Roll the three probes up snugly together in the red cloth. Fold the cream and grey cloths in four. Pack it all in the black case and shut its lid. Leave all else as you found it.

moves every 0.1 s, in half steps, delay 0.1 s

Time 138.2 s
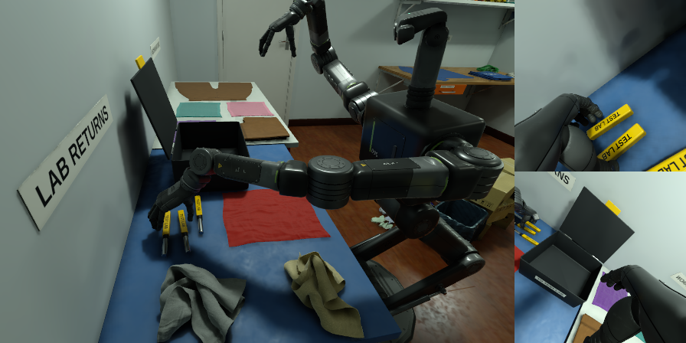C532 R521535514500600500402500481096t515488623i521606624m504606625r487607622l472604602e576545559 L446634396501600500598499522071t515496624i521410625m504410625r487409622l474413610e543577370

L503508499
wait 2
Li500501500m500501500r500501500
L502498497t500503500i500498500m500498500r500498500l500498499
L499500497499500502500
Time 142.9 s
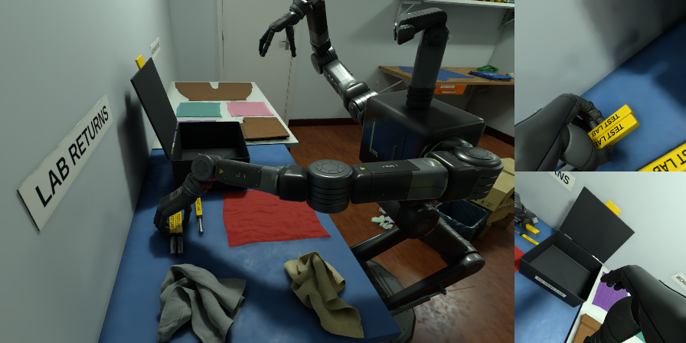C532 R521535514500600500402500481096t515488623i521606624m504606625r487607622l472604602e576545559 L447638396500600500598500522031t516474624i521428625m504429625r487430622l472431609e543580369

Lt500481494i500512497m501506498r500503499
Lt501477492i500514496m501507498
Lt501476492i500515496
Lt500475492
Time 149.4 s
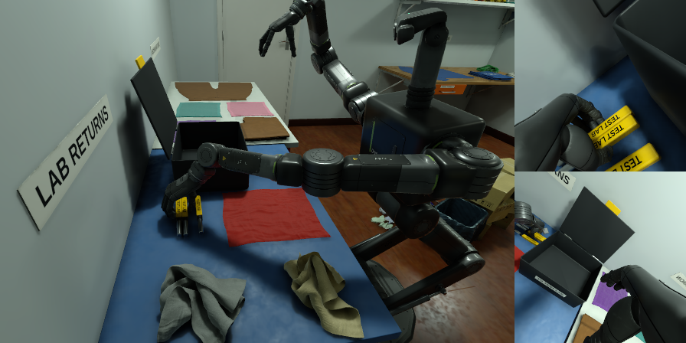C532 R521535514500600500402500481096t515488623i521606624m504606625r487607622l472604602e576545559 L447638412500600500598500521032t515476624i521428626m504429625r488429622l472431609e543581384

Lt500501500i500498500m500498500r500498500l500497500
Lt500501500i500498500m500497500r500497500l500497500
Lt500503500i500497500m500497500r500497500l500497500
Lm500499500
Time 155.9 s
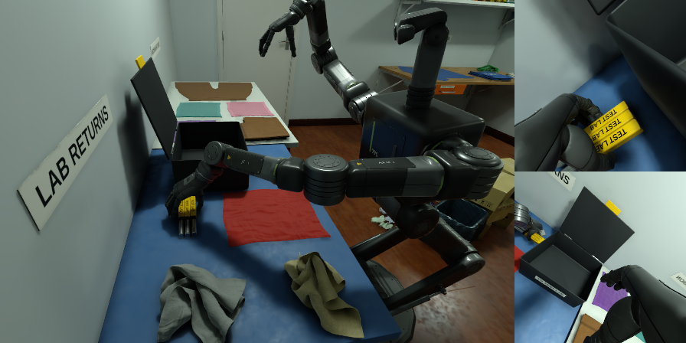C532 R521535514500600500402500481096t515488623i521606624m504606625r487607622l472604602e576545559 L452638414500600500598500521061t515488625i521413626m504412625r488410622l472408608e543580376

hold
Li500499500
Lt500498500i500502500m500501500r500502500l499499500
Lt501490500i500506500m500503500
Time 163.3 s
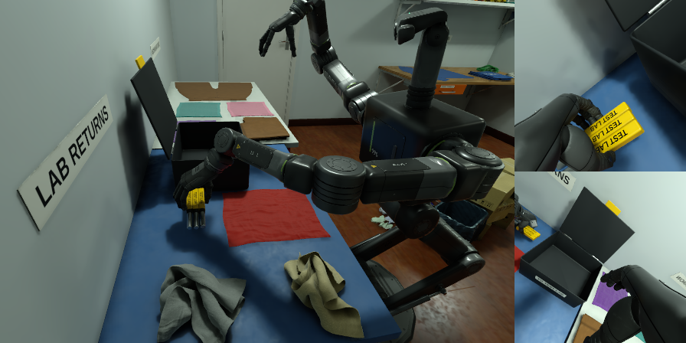C532 R521535514500600500402500481096t515488623i521606624m504606625r487607622l472604602e576545559 L461624408500600500598500519048t515482624i521420625m504419625r487419622l472423610e544572360

L570476495e516482449
L570476495e516482454
L570478495e516484458
L569476497e515484463
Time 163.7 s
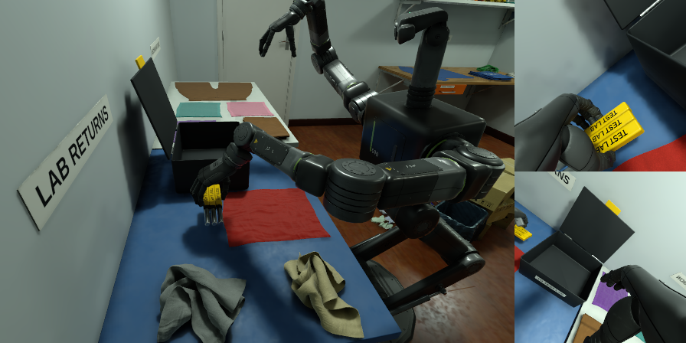C532 R521535514500600500402500482096t515488623i521606624m504606625r487607622l472604602e576545560 L474620407499600500598501518048t515482624i521420625m504419625r487419622l472423610e548568350

L569476497501502498500e516486465
L569476497e517482468
L570476495
L567478498t501469492
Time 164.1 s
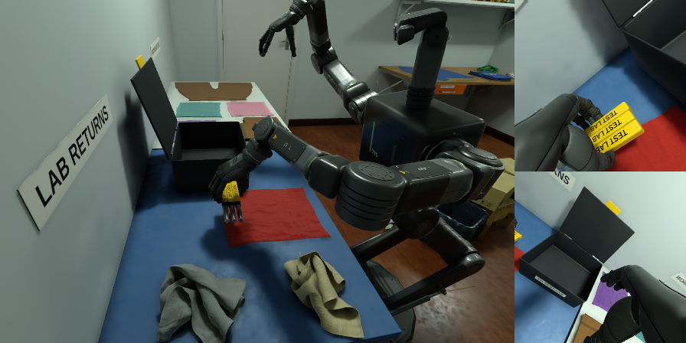C532 R521535514500600500402500481096t515488623i521606624m504606625r487607622l472604602e576545559 L488616407500600500598500517048t515482624i521420625m504419625r487419622l472423610e551565342

L543484498
L520492498
hold
hold
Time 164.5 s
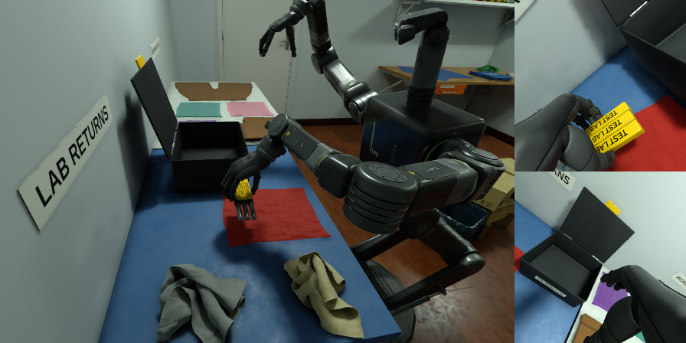C532 R521535514500600500402500481096t515488623i521606624m504606625r487607622l472604602e576545559 L495614407500600500598500518048t515482624i521420625m504419625r487419622l472423610e553563338

hold
L503500502
L515516514
L529536529
L539548537
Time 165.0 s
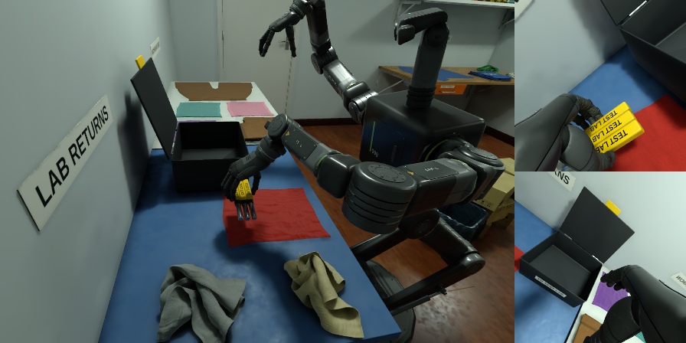C532 R521535514500600500402500481096t515488623i521606624m504606625r487607622l472604602e576545559 L495615408500600500598500518048t515482624i521420625m504419625r487419622l472423610e553563339

L538548539
L538548539e485520529
L538548539
L533554531
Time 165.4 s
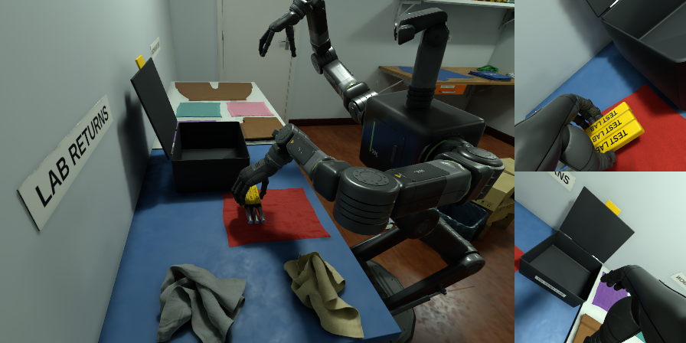C532 R521535514500600500402500481096t515488623i521606624m504606625r487607622l472604602e576545559 L502625415500600500598500517048t515482624i521420625m504419625r487419622l472423610e550568343

L526556523
L515540509
L508514502
hold
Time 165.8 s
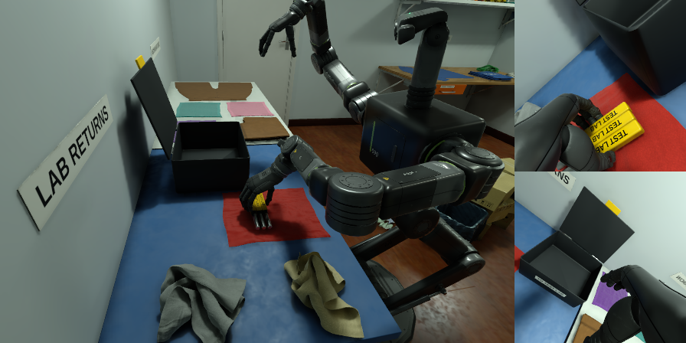C532 R521535514500600500402500481096t515488623i521606624m504606625r487607622l472604602e576545559 L507635420500600500598500518048t515482624i521420625m504419625r487419622l472423610e548574347

hold
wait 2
L501498498
L501500498
hold
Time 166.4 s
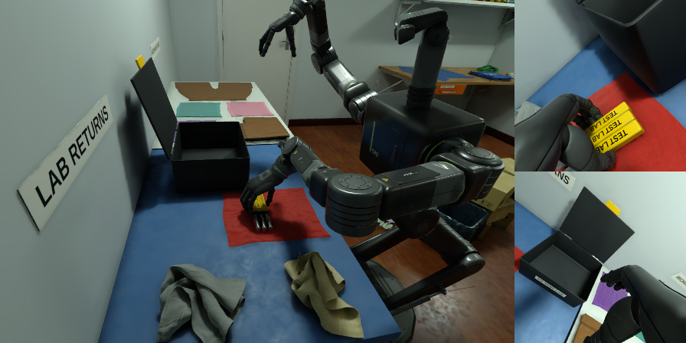C532 R521535514500600500402500481096t515488623i521606624m504606625r487607622l472604602e576545559 L508636420500600500598500517048t515482624i521420625m504419625r487419622l472423610e548574347

L503502499
L503502499
L503502499
L501500498
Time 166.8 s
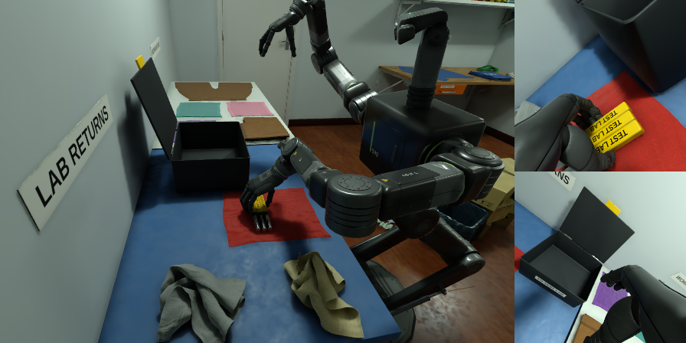C532 R521535514500600500402500481096t515488623i521606624m504606625r487607622l472604602e576545559 L508637420500600500598500517048t515482624i521420625m504419625r487419622l472423610e548575348

L501502498
hold
L503502499
L503502499
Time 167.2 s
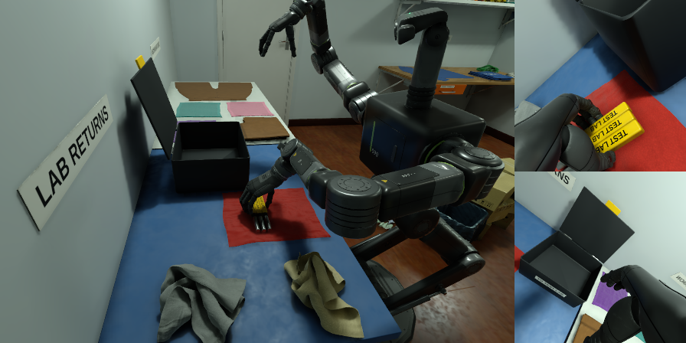C532 R521535514500600500402500481096t515488623i521606624m504606625r487607622l472604602e576545559 L507637420500600500598500517048t515482624i521420625m504419625r487419622l472423610e548575348

L503502499
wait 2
Lt500477495i500515498m500507499r501503500
L501498498t500492499i500505500m500502500r500501500
L501496498t500501500i500499500m500499500r500499500l500499500
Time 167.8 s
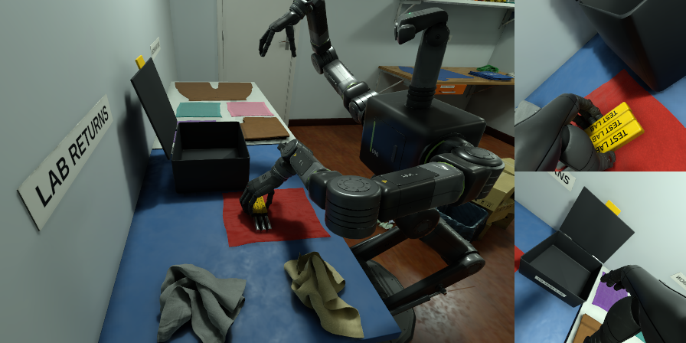C532 R521535514500600500402500481096t515488623i521606624m504606625r487607622l472604602e576545559 L507638420500600500598500517050t515484624i521419626m504419625r487419622l472423610e548576348

Lt500501500i500499500m500499500l500498500
L503496499t500501500i500498500m500498500r500498500l500497500
Lt500501500i500498500m500498500r500497500l500497500
Lt500506500i500494500m500495500r500494500l501496500
Lt500508500m500495500r500496500l500494500
Lt500506500i500498500m500498500r500499500l500494500
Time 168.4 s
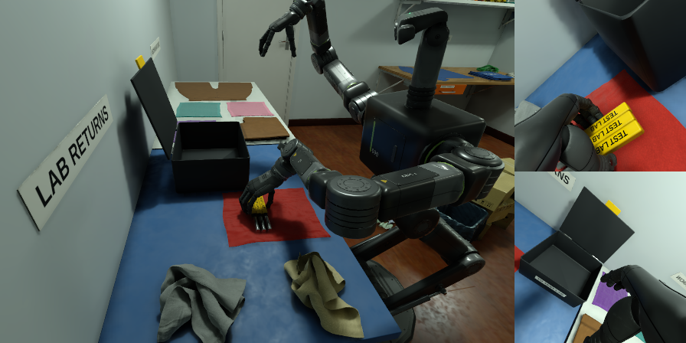C532 R521535514500600500402500481096t515488623i521606624m504606625r487607622l472604602e576545559 L507638420500600500598500518057t515487625i521415626m504415625r487415622l472419610e548576348

R501506487t500503501i500499501m500499500r500498500l500499501 L502490497t500502500i500501500m500501500
R496524467t500512503i500494502m500496500e487510499 L500478496i500502500m500502500
R493538449t500504501i500496501m500496500r500496500l500497502 L500468496i500502500
R491544444t500511502i500492502m500496500l500498501 L500466496
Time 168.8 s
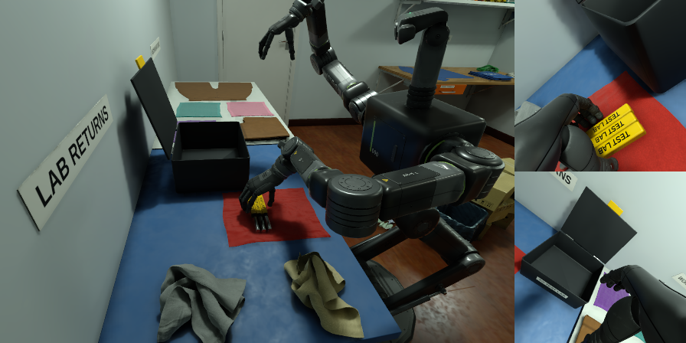C532 R521538510500600500402500481093t515495625i521602625m504604625r488605622l472603603e575545559 L507635420500600500598500518063t515492625i521414626m504414625r487414622l472413610e548575347

R493544442t500499499i500501500m500498500l500501500 L501466494e500476500
R491544444t500502500i500504499r500497500l500498501 L501466494
R490546438t500513501i500499500m500495500r500495500l500497502 L498470487500502500500t500497500i500501500m500501500r500502500l500501500
R486546429t500500499i500501499l500498501 L495480474500508500500t501489500i500506500m500503500
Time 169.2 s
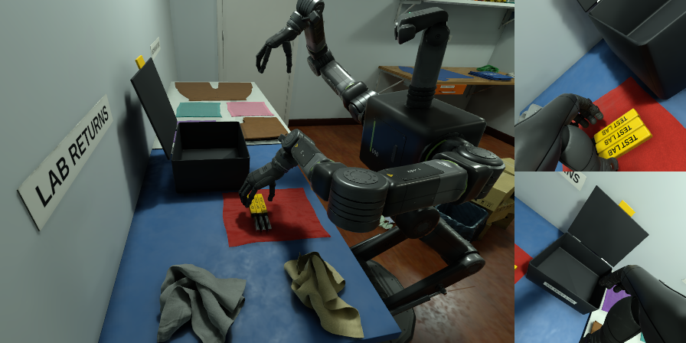C532 R519546501500600500402500482088t515497625i521599626m504601625r488602622l472602604e572547559 L507630419500600500598500518063t515492625i521415626m504414625r487414622l472413610e549570346

R484548421t500499499i500500499m500495500r500495500l500497501 L492488463500514500500t501500500i501500500m500501500r500503500l500502500
R482548417i500500499m500497500l500497501 L492492458502518501500t500491499i500505499m500504499
R483548418t500501499i500497499m500495500r500495500l500497501e469480474 L491490457502518501500t499501500i500501500m500503500r500503500l500502499
R482548420t500502500i500496500r500497500e467476469 L491490460500516500500m500502500
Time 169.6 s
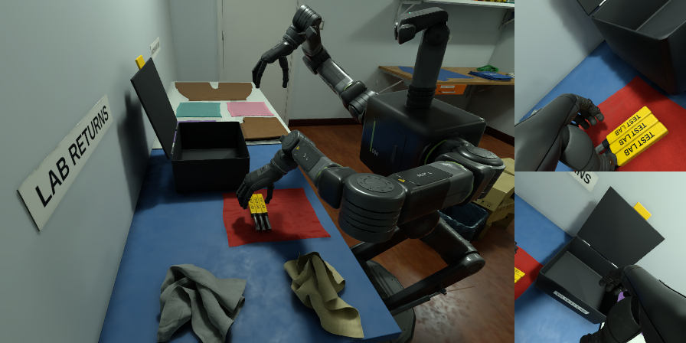C532 R515557485501600500402501482081t515500625i521597626m504595625r488595622l473593608e567544555 L505627413500600500600500508051t515485624i521419625m504418625r487417622l472415610e552569340

R484548421t500504500i500496500m500495500r500496500l500499500 L491490460500516500500t500501500i500501500r500503500l500502500
R483548423i500495500r500497500 L493490461500516500500t500501500m500501500
R484550421t500505500m500495500r500495500l499499500 L492490458500518500500t500499500i500501500r500503500l500503500e529492459
R482550420i500496500m500497500 L491490460499518502500t501492499i500504500m500503500e529490463
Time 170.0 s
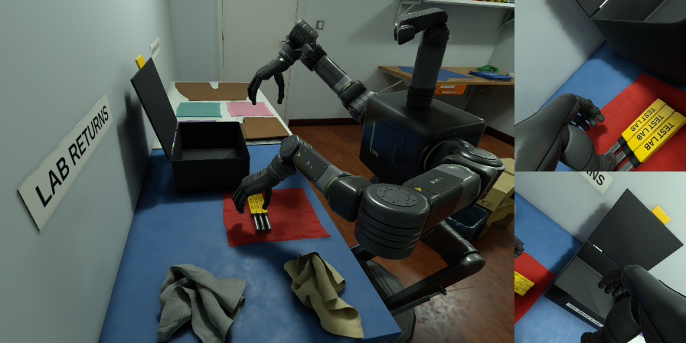C532 R511567469500600500402501482071t515504624i521591626m504589625r488590622l474588609e559540548 L503625405500600500600500497051t515486624i521420625m504419625r487420622l472417609e557569331

R482548420t500504500i500495500m500495500r500495500l499499499 L490490459499516502500t500498500i500502500m500502500r500502500l500501500
R482548420t500503500m500497500l499501499 L491492460500516500500t500495500i500503500m500502500r500502500l500501500
R482550420t500504500i500496500m500495500r500495500l499501499 L492492458501516498500t500488498i500507499m500505499r500503500l500503500
R482548420t500501500i500499500m500499500l499502498 L491492460502516501500t500499500i500501500m500501500
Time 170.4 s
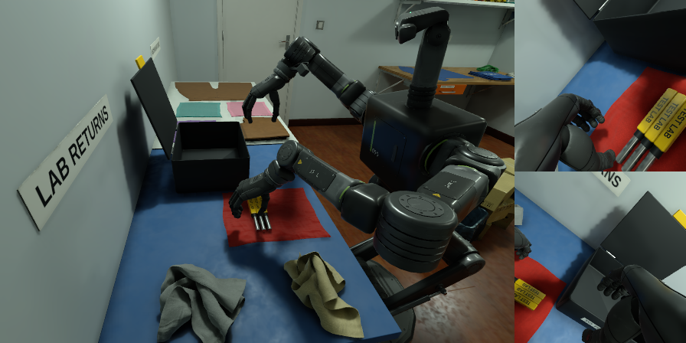C532 R507577454501600500402501482062t515508624i521586625m504584625r488585622l473583611e550536537 L501624397500600500599500485043t515481624i521424625m504422625r487423622l472420609e562567325

R484548421t501513499i500493499m500496499r500495500l499498498e456492430 L491490460502516501500t500493499i500504500m500503500r500503500l500503500
R483548423t500502500i500498500m500498500r500498500l500503499 L491490460500516500500t500505501i500499501
R483548423t500504500i500495500m500495500r500496500l500500499 L491490460500516500500i500499500m500501500r500502500l500503500
R481548422t499501500i500496500m500496500l500496500 L491490460500516500500t500498500i500502500m500501500l500502500
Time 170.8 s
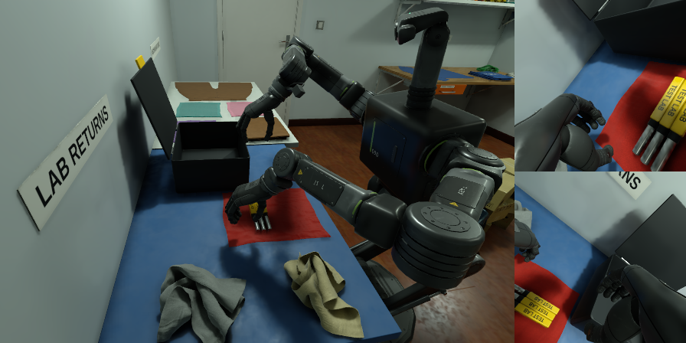C532 R503587438501600500402501482051t515515624i521581625m504581625r488580622l472585610e540535524 L499623389500600500597500475035t515476624i521427625m504426625r487426622l472423609e568568319

R478556436t500504500i500495500m500495500r500495500l500497500 L491496469500514500500t499500500m500502500r500502500l500502500
R470568464t500502500i500499500m500499500l500495500e471526455 L489502484t500496500m500501500
R463580487t501514498i500493499m500497499r500496500l500494500 L489510498t501488498i500506499m500504500r500502500l500502500
R460584497499500502500t500501500i500498500m500498500r500498500l500500499 L488514505t500501500i501500500m500500501
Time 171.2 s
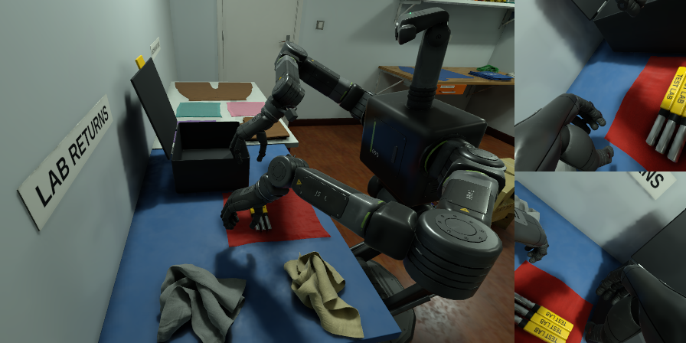C532 R498600427501600501402501482043t515518624i521577625m504576625r488575622l473579609e533539511 L497623384500600500595500467032t515475624i521429625m504427625r488428622l472426609e571568316

R460584497t500503500i500496500m500496500r500496500l500497500 L488514505t500495499i500504500m500502500r500502500l500502500
R459584494i500497501m500497501l500496500 L486514503t499506501i500499501m500502500e489502510
R459584494t500503500i500496500m500496500r500496500 L489514503t500502501m500501500r500502500l500502500
R461582495t500501500i500498500m500498500l500496500 L489512503t500503501i500499500m500503500
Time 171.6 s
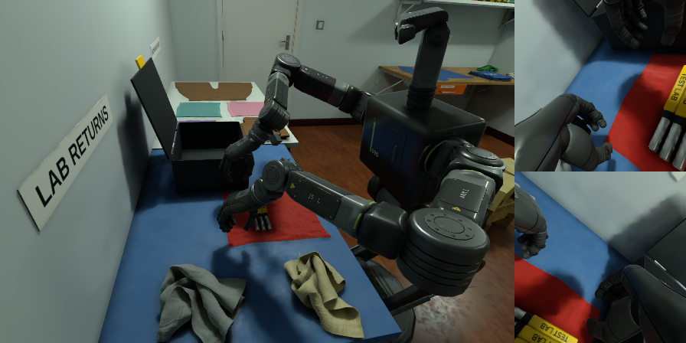C532 R490615426500600500402500481035t515523624i521572625m504573625r488571622l472575609e528548508 L494625384500600500595500467026t515471623i521432625m504429625r488430622l472428609e569569317

R470566496t500512498i500494499m500497499e486536480 L492510502m500502500
R485536498t499500500i500498500m500498500e493518489 L495504501
Rt500507499i500496500m500498500
Rt500496501i500502501
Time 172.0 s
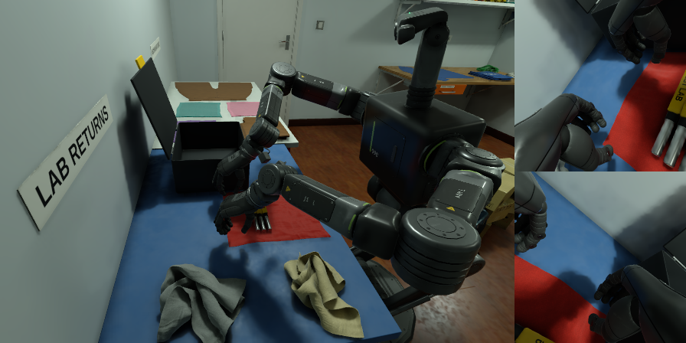C532 R484628425500600500402500481025t515528623i521567625m504569625r488569622l472571609e526555504 L492628385500600500595500467028t515474624i521431625m504432625r488431622l472429609e568570318

hold
hold
hold
L501500503
R502496501
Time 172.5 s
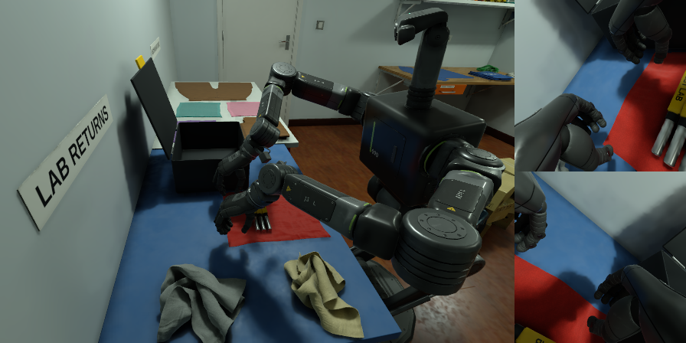C532 R484628425500600500402500481027t515526624i521568626m504568625r488569622l472571609e526555505 L492628385500600500595500468028t515474624i521431625m504432625r488431622l472429609e568570318

L501498503
hold
hold
R503510502 L502510504
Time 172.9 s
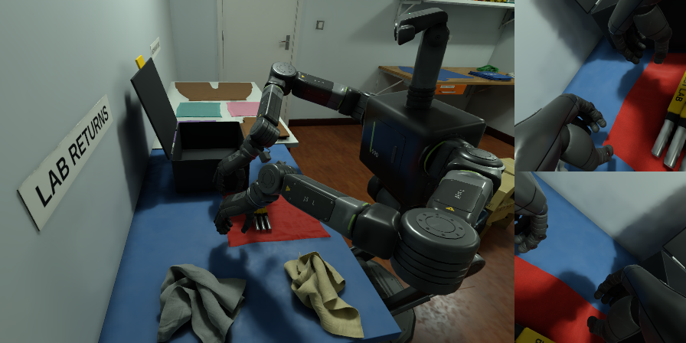C532 R484627425500600500402500481027t515526624i521568626m504568625r488569622l472571609e526555505 L492628385500600500595500468028t515474624i521431625m504432625r488431622l472429609e568570318

R503522502 L502522504
R502532504 L502532504
R499530502 L502530501
R502530501 L503530502
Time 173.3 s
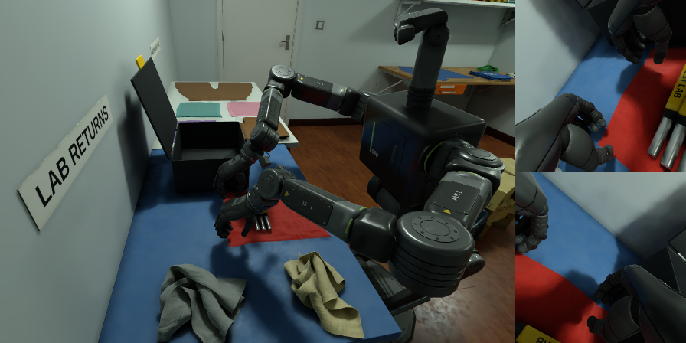C532 R484632426500600500402500481027t515526624i521569626m504568625r488569622l472571609e525557504 L492633385500600500595500468028t515474624i521431625m504432625r488431622l472429609e567572319

R502528501 L503528502
R502518501 L502518504
Le498498503
L502498501
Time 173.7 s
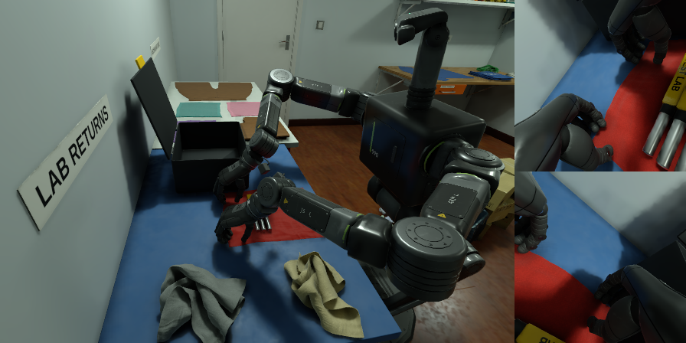C532 R484637426500600500402500481027t515526624i521569626m504568625r488569622l472571609e524561504 L492638386500600500595500468028t515474624i521431625m504432625r488431622l472429609e567575319

hold
hold
R502500501 L502500501
R502502501 L502502501
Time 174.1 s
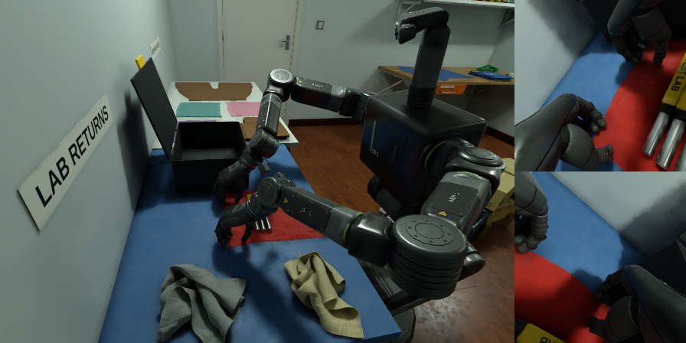C532 R484637426500600500402500482027t515526624i521569626m504568625r488569622l472571609e524561504 L492637386500600500595500467028t515474624i521431625m504432625r488431622l472429609e567575319

R502504501 L502504501
R502504501 L502504501
R502504501 L502506501
R502506501
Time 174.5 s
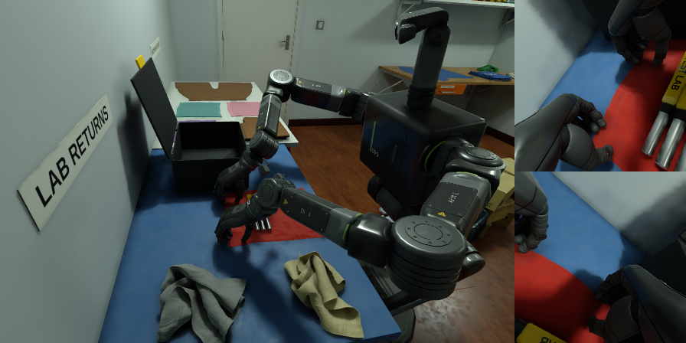C532 R484638426500600500402500482027t515526624i521569626m504568625r488569622l472571609e524561504 L492638386500600500595500468028t515474624i521431625m504432625r488431622l472429609e567575319

R502508501
R502508501 Lt500501500
Ri501500499 Li500501500
L502508501
hold
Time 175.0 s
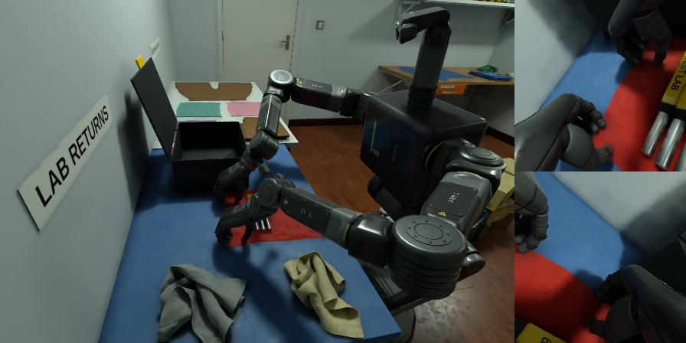C532 R484638426500600500402500482028t515525624i521568625m504568625r488569622l472571609e524562504 L492638386500600500595500468028t515475624i521432625m504432625r488431622l472429609e567575320

R502506501
Rt500503499i499500500r500495500l500495500 Lt501500500
Rt501509498i499497500m500498500
Rt502515496i499494499m500497499 Li500499500m499499500
Rt502515496i500493498m500497499
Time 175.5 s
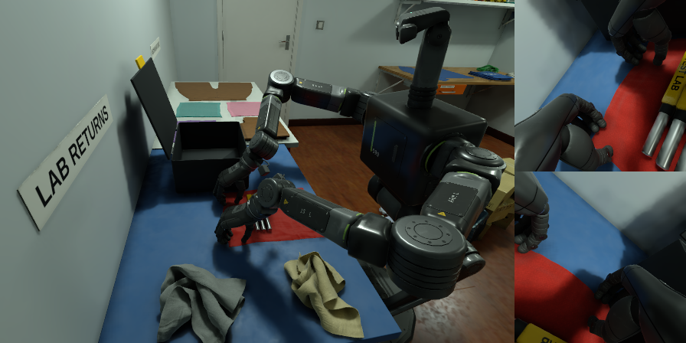C532 R484638426500600500402500482027t515526624i521568625m504568625r488566622l472569609e524562503 L492638386500600500595500468028t515475624i521432625m504432625r488431622l472429609e567575320

Rt499493502i500501501m500500501r500503500l500503500 L503506499t501498500i500501500m500501500r500502500l500502500
R506504501m500502502 L504506500t501491498i500504499r500506500l500506500
Rt499490503i500504502m500501502r500501500l500501500 Lt502479494i500510497m501505498
R508506502t500501500i500501500m500501500r500496500l500495500 L506504501t504467487i499517495m501509497
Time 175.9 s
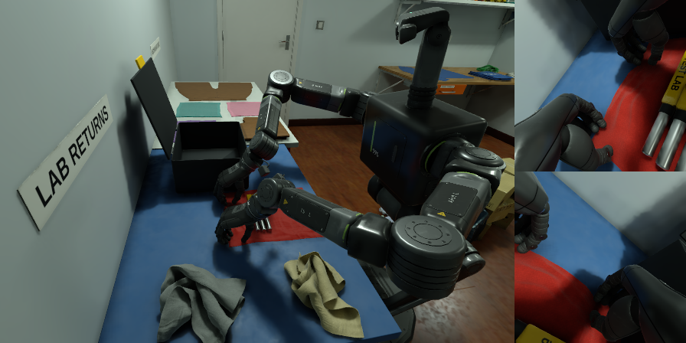C532 R484638426499600500402499481018t515532623i521564624m504565624r488566622l472569609e524562503 L492638386500600500595500467025t515473624i521433625m504433625r488433622l472431609e567575320

Rt501509498i500497499m500498499r500495500 L506504501t504469485i499518494m500510497r500502500l500502500
R507506504t502518495i500492498m500496499 Lt503481490m500508498r500503500l500503500
R507506504t503526489i500487496m500493498 L505502503t498519508i501494503m499496503r500500499l501500500
Rt503526486i500485494m500492497r500499500l500499500 L505504503t499517508m500494504r500503500l500503500
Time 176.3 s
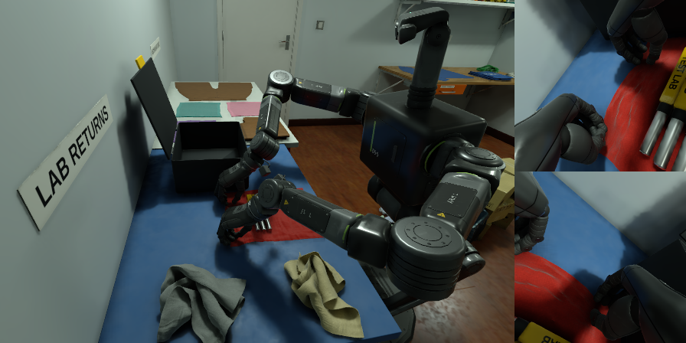C532 R485639426499600500402499481008t516540621i521561624m504564624r488562622l472564609e524562504 L493639386500600500595500468000t516449616i520442623m504443621r488438622l472436609e567576319

R508504502t502515493i500490497m500494499r500497500l500497500 L507504504t499517507m500496503r500499500l500499500
R508504502t501505499i499493499m500499501 L507506504t500507502i500497502
R508506502t499482508i500502503m500503504r500499500l501500500 Lt500504501m500500501r500501500l501500500
Rt499489505i500502501m500503502r500497500l500497500 L507508504t501498500i500499500r500505500l500505500
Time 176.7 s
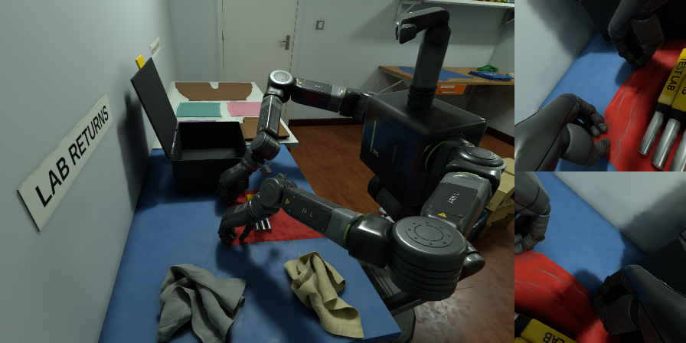C532 R485639426499600500402499482000t516552617i521558623m504557622r488560622l472562609e524562504 L493638386500600500595501468009t515463623i521440624m504440624r488439622l472437609e567576319

R507508504t499487505i500501501m500501502r499500500l500499500 Lt501488496i500504498m500502499
R508508502i500500501 L507506504t503477491i500510496m500505498
R510508503t500497502m500499501r500499500 L505506503t504470484i499515494m500507497
R510508503t501503499i500499499r500496500l500496500 L506504501t504474485i499515494m500506498
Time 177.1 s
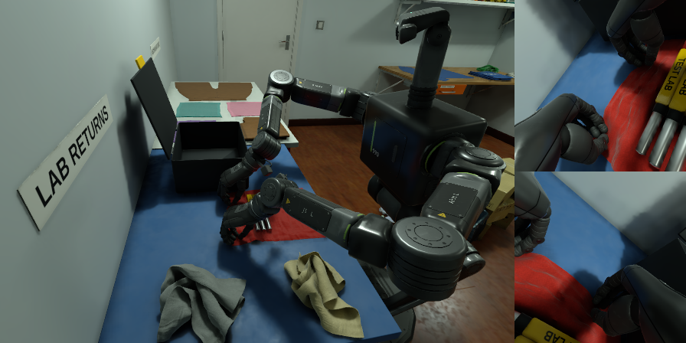C532 R486638426499600500402499482005t515538624i521559625m504558625r487559622l472560609e524562504 L494639387500600500595500468000t516454620i521444623m504443623r488443622l472441609e567576319

R510508503t502516495i500492497m500496499r500495500l500495500 L508504502t504479488i499514494
R509506505t503525489i499487495m500493497r500496500 Lt500514506i501496502m500497503
R507504504t503526486i499486494m500493497 L507504504t500511506i501499502m500500502r500503500l500503500
R507504504t505528482i499482492m500493496 Lt501507505i501500502m500502502r500505500l500505500
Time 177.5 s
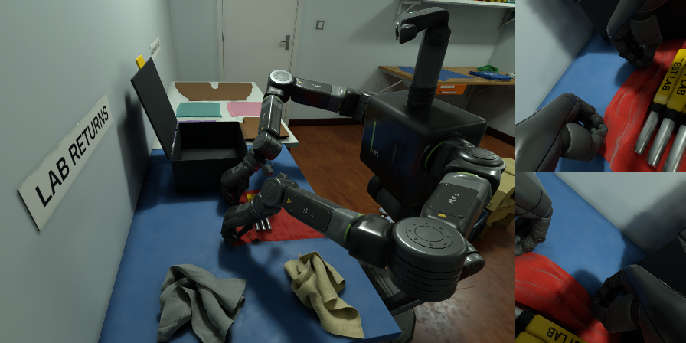C532 R487639426499600500402499481000t515547621i521555624m504554624r487554622l472556609e524562504 L494639387500600500595501468000t514450619i520443624m504445623r488443622l472441609e567576319

R505506503t506527482i499481491m500493496r500499500l500499500 L507506504i500501501m500503501r500505500l500505500
R502498501500500500500t501489505i500501501m500501502r500497500l500497500 L502498501500500500500t501497501i500503501m500504501r500505500l501505500
Rt501492505i500498501m500499502r500495500l500495500 Lt501496500i500504500m500505500r500505500l501505500
Rt501494505m500498502r500495500l501495500 Lt501496500i500505500m500505500r500504500
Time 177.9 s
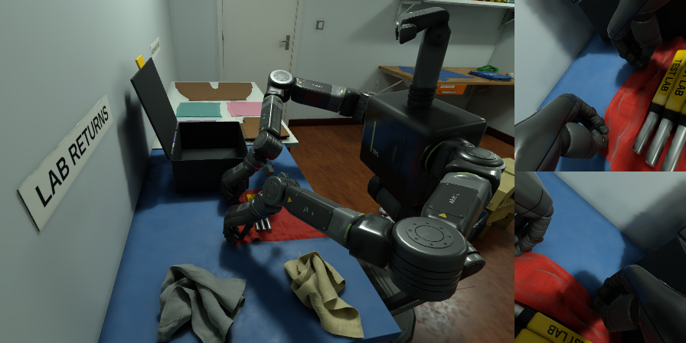C532 R487638426499600500402499482000t514550620i521556624m504553623r487552622l472554609e525562505 L495638387499600500595501468000t514457624i521445625m504447625r488449622l472447609e567576319

Rt500499502i500496500m500496500 Li500506499m500505499
Rt500503500i500495500m500495500 Li500506499l500501500
Ri500494500m500495500 Lt501492497
Ri500493499 Lt503474489i498515494m501508496
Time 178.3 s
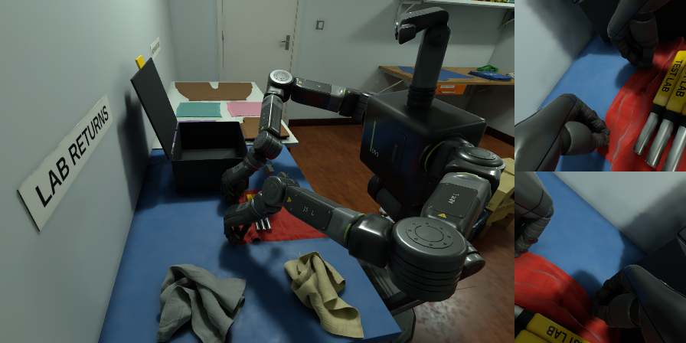C532 R487638426499600500402499481000t515544625i521554626m503551626r487547622l473549609e525562505 L494638387499600500595501468000t515457625i521447626m504451626r488453622l473451609e567576319

Rt501511496i499492497m501496498 Lt505460479i497523489m501512494
Rt504528488i498484493m501492496 Lt507456475i497526487m501513493
Rt506541477i497477488m502489493 Lt507458475m501513493
Rt507541475m502488493
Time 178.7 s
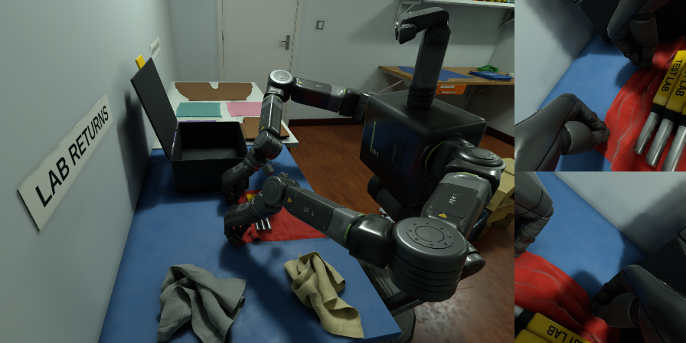C532 R487638426499600500402499481000t514546624i524550626m504548625r487547622l473549609e525562505 L495638387500600500595501468000t515452624i522448626m506452626r488453622l473451609e568576319

Rt506530480i494482490m502491494
Rt507525483i497482490m501496498 Lm502512493
Rt507524483m501496498
hold
